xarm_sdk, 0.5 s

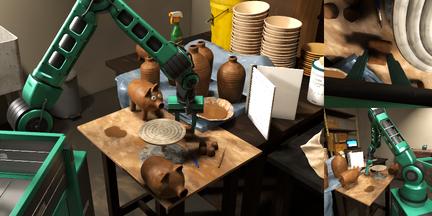R 506 -556 33, 28 1 -96, -6 100 0, 48. Camera -724 -623 830, 86 11 -49, 12 -99 -2
arm.set_servo_cartesian([506.3, -555.9, 32.6, -179.9, 16.4, -176.7])
arm.set_gripper_position(316)

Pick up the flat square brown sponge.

arm.set_servo_cartesian([521.6, -522.0, 123.9, -179.8, 16.3, -170.1])
arm.set_gripper_position(313)
